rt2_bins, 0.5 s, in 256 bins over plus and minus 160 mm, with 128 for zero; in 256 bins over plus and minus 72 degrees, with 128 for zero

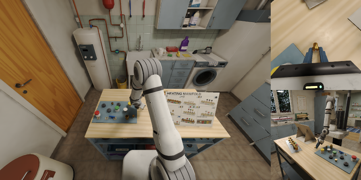R 563 90 31, 38 -30 -87, -63 -78 0, 21. Base. Head 0 42. Camera 7 151 753, 74 0 -67, 0 -100 0

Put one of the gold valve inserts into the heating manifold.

0 146 99 143 139 143 154 253 128 128 128 128 128
